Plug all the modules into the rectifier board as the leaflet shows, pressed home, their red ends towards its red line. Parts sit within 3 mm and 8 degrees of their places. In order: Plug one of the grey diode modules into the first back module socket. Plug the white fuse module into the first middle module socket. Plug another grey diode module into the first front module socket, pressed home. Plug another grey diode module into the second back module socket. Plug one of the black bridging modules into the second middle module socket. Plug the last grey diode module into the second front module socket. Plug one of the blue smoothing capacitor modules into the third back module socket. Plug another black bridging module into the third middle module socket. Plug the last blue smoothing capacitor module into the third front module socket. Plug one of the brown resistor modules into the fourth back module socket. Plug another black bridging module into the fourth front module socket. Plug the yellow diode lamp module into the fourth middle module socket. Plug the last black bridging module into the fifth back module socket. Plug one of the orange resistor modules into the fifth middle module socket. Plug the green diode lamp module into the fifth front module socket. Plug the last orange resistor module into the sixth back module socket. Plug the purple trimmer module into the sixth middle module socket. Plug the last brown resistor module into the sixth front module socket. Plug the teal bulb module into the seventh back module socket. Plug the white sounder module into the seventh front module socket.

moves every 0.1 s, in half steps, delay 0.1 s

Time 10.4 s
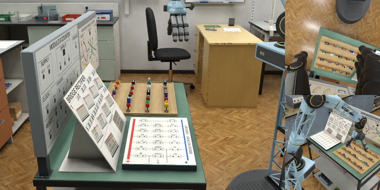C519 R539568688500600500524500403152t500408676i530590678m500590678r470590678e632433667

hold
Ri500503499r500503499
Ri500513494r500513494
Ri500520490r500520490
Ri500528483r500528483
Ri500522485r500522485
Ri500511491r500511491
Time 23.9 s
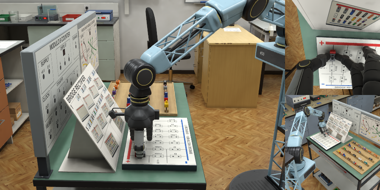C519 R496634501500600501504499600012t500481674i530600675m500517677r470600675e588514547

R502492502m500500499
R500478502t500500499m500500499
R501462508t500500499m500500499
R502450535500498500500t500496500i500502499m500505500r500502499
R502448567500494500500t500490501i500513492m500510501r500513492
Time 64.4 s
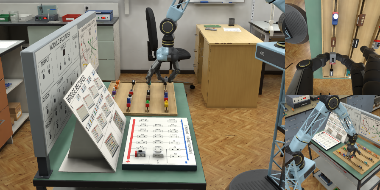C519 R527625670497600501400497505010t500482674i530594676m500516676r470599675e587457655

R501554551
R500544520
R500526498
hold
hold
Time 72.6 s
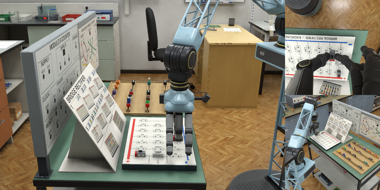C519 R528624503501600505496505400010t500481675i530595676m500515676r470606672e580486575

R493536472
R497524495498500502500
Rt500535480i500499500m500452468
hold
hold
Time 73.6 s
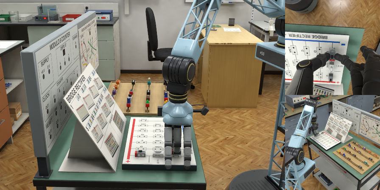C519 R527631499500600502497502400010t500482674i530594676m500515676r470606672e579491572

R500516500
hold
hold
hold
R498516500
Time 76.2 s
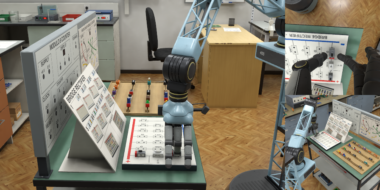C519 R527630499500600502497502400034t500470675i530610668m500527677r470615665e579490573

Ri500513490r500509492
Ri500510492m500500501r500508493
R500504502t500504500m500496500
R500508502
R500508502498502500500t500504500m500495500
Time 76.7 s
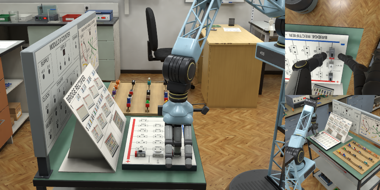C519 R527630499500600502497502400031t500472676i530624658m500526678r470625657e579491573

R502508502m500495499r500499501
R502506502t500514495i500496504m500479492r500495505
R500506500498500500500t500502500i500501499m500499500r500500501
Rt500507498i500498502m500491497r500498502
Rt500496502i500501498m500509504r500502498
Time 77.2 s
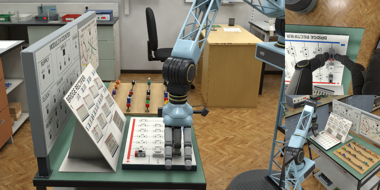C519 R527632499500600500496500400015t500478674i530622660m500517676r470623659e578491573

Rt500496502i500504497m500509503
Rt500495502m500510503
Rt500498501m500503501r500503497
Ri500501499m500499500
Rt500504500m500495499r500503497
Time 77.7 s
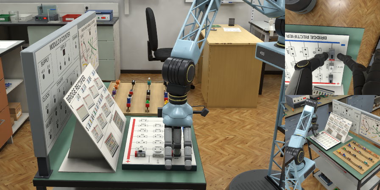C519 R527632499500600500496500400027t500475676i530625657m500524679r470622660e578491573

Rt500506500m500494500
Rm500494500
Rt500506500m500495500
Rt500501499m500498499r500503497
Rt500514494i500496503m500478490r500501499
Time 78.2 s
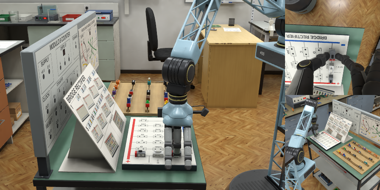C519 R527632499500600500496500400015t500480676i530625657m500518679r470621660e578491573

Rt500526486i500493506m500460477r500498502
Rt500533482i500493506m500453469r500494505
Rt500533481i500492506m500453468r500493506
Rt500534481i500492506m500451466r500492506
Rt500534481i500492506m500450466r500494504
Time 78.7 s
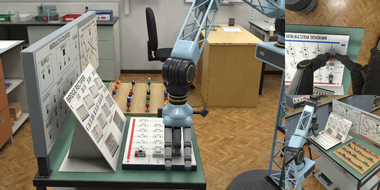C519 R527632499500600500496500400010t500482674i530614665m500516677r470613667e578491573

Ri500492505m500449465r500495503
Rt500535481i500492505r500495503
Ri500492505r500494504
Ri500492505r500493504
R502496500
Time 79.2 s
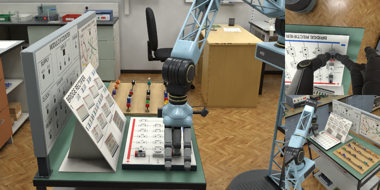C519 R527632499500600500496500400010t500482674i530602673m500516677r470604672e578491573

hold
Rt500534481i500499500r500498501
R500496502m500450465r500497501
hold
R500498500i500498501r500497501
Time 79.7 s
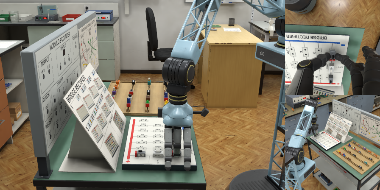C519 R527632499500600500496500400010t500482674i530599675m500516677r470598675e578491573

R502508500i500497501r500497501
R502522502
R502532502
R502540500t500534481i500498501m500449465r500499501
R502540500
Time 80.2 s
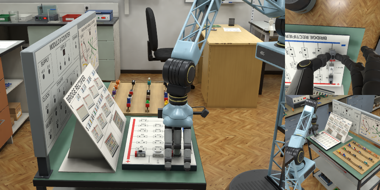C519 R527633499499600500496500400010t500483674i530595676m500517676r470595676e578492573

R502536500
R502522500
R502506500
R502504500
hold
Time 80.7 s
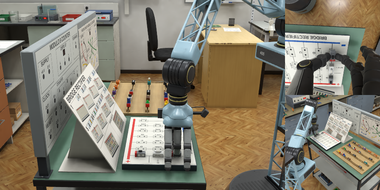C519 R527633499500600500496500400010t500483674i530594677m500516677r470595677e578491573

hold
R500502500t500518492m500471486
Rt500501500m500499500
R500500500t500499500m500500501
R500498500m500501500
R500496500t500500499
R500490500t500500499m500500499
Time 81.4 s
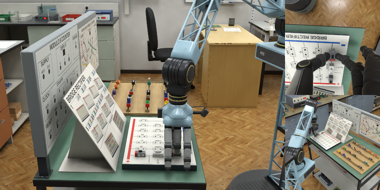C519 R527632499500600500496500400015t500480675i530594677m500519678r470595677e578491573

R500482500t500496499i500502499m500504499r500502499
R502480500t500490500i500516492m500510500r500515491
R502488502t500490501i500520488m500509501r500517491
R500496502i500521487r500516490
Rt500497501i500514490r500515489
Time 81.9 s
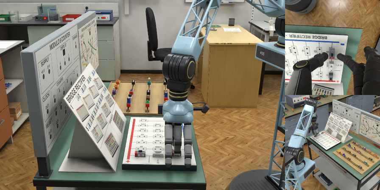C519 R527629499500600500496500400032t500472675i530610668m500527678r470610669e579489574

Ri500511492r500507494
Rt500499501m500501500r500508494
Ri500504496
Rr500506495
R500502500r500505496
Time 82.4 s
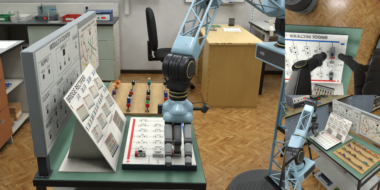C519 R527629499500600500496500400036t500469676i530623658m500528678r470618663e579489574

Rr500505496
Rr500505496
Rr500504497
hold
Rt500504500m500497500
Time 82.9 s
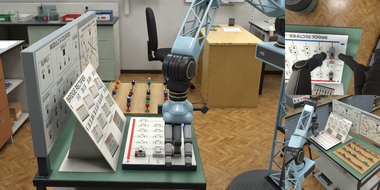C519 R527629499500600500496500400036t500469676i530624657m500528678r470624658e579489574

R500504500t500505500m500495500
R500508500t500505500
R500508500t500503499m500495499e491510504
R500506500t500514496i500495504m500480493r500498502e493508505
R500506502t500501500i500501500m500499500r500501499e496504501
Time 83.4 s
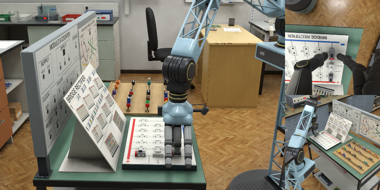C519 R527631499500600500496500400019t500476675i530623658m500519676r470623658e578491574

Rt500509497i500497503m500489496r500499501
Rt500495502i500502498m500510504r500502498
Rt500495502i500501499m500508503
Rt500493503m500510504
Rt500497501m500503501r500503497
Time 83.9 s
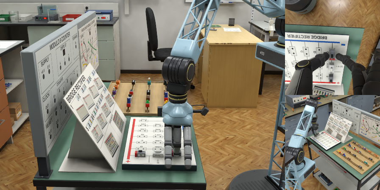C519 R527631499500600500496500400024t500475676i530624657m500523678r470622659e578491574

Rt500503500m500496500r500503498
Rt500506499m500493499
Rm500493499
Rt500506500m500494500
Rt500505500
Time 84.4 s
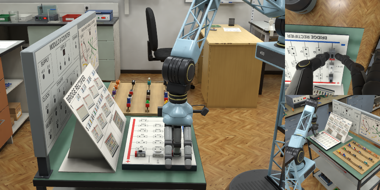C519 R527631499500600500496500400015t500479676i530624657m500518678r470624657e578491574

Rt500513495i500497503m500480491r500497503
Rt500525487i500493506m500461477r500493506
Rt500529484i500493506m500456472r500493506
Rt500525487i500492506m500462477r500492506
Rt500525487i500492506m500461477r500492506
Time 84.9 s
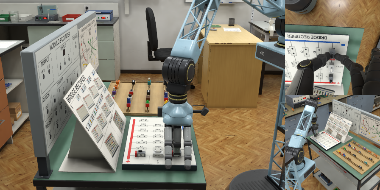C519 R527631499500600500496500400010t500482675i530617663m500515678r470617663e578491574

Rt500525488i500492506r500492506
Ri500492505m500460477r500492505
Ri500492505r500492505
R500506500i500492505r500492505
R500518500i500492505m500461478r500492505
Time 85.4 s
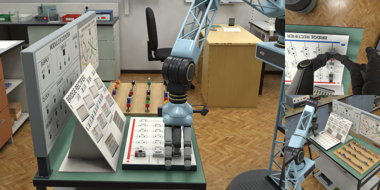C519 R527632499500600500496500400010t500482675i530605672m500516678r470605671e578491574

R502528500
R502538500500500498500
R502542500
R500536500t500527487m500459476r500499500
R500524500t500531484i500500499m500454471
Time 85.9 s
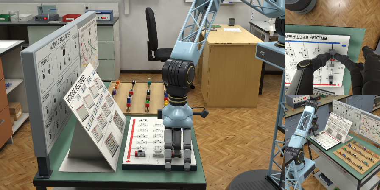C519 R527633499500600500496500400010t500482675i530599675m500515677r470599675e577493573

R500506500t500533482m500451468r500499500
R500498500t500534482i500499500m500450467r500497501
Ri500496502m500451467r500496501
Ri500496502r500497501
Rt500533482m500452468
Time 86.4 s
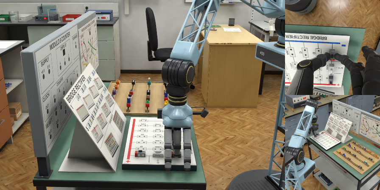C519 R527633499501600500496500400010t500482675i530596676m500515677r470595676e577492574

hold
Rt500517492m500473487
R500498500t500501500i500501500m500499500
Rt500499500m500500501
R500496498m500500499
R500488498t500500499m500500499
R500470500t500500499m500500499
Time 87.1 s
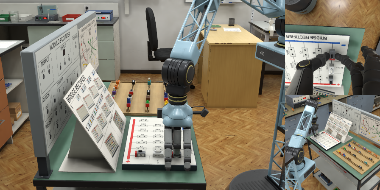C519 R527632499501600500496500400014t500480675i530596676m500517678r470595676e577492574

R490456521500498500500t500496500i500501499m500505500r500502499
R475450550500494500500t500491501i500514492m500510501r500515492
R459458580500488500500t500487501i500521487m500513501r500517491
R452472599500480500500t500487501i500522486m500512501r500516490
R449486604500472498500t500491500i500515489m500508500r500515490
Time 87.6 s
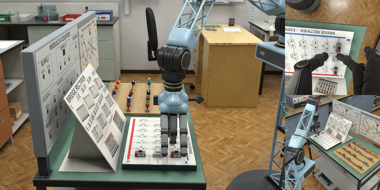C519 R521622511500600500503500400033t500471675i530612667m500527678r470609669e576483586

R448494606500468498500i500509493r500512491
R448498606500466500500t500498500m500502500r500509493
R448498606500464500500i500502498r500504496
R449500604500462500500i500501499
R447502604500462500500i500502498r500505496
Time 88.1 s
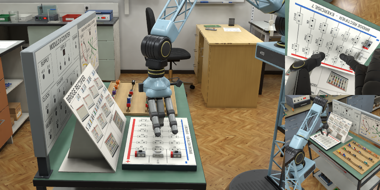C519 R507621539500600500533500406045t500464676i530623659m500533678r470621661e569481607

R449500603500462500500
R449500603500460500500
R451500601500460500500i500503497r500501499
R451500601500462500500
R452500599500462500500
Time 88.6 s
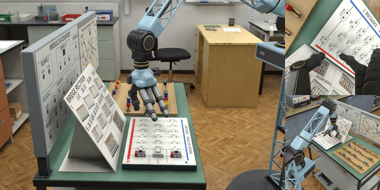C519 R494621565500600500565500424045t500464676i530622659m500533678r470625657e564483627

R452500599500460500500e486524577
R452500599500460500500e488526577
R449500603500462500500i500504496
R449500604500462500500
R449500603500462500500
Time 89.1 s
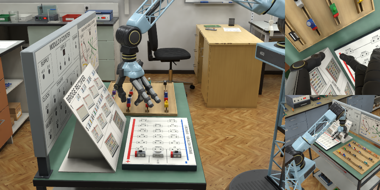C519 R481621592500600500587500451045t500464676i530622659m500533678r470625657e561490647

R449502604500462500500
R449500604500464502500
R448502606500466500500
R447502604500468500500
R449510603502474500500
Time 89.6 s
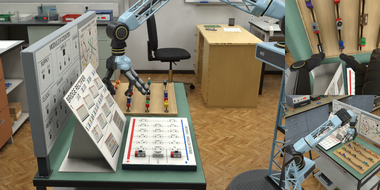C519 R467621620501600500598499483045t500464676i530622659m500533678r470625657e560500663

R452514597502480502500
R464520575500486502500
R480530545
R491530517
hold
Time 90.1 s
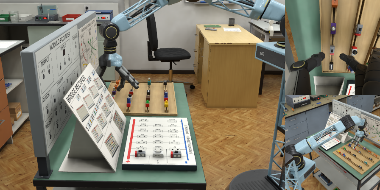C519 R458626639501600499600499496045t500464676i530622659m500533678r470625657e558510669

hold
hold
hold
R502516498t500503500i500503498m500496500e499510506
R505528497t500506500m500493500
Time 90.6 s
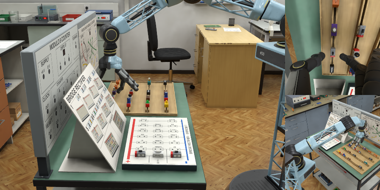C519 R458627639500600500600500496045t500464676i530622659m500533678r470625657e558510669

R505534497500498500500t500510500m500490500
R502526498t500511500m500489500
R502514498t500511500m500488500
R500504500t500511500m500495500
Rt500504500m500495500
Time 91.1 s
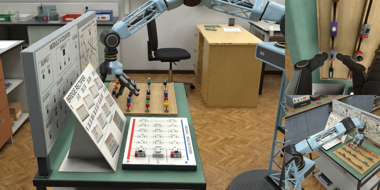C519 R458634638500600500600500497018t500477676i530625657m500518678r470625657e557513669

R500500500t500499500m500498499
Rt500512495i500497503m500476490r500497502
Rt500526487i500493506m500459476r500494505
Rt500535480i500493506m500450465r500493506
Rt500534481i500492506m500453468r500492506
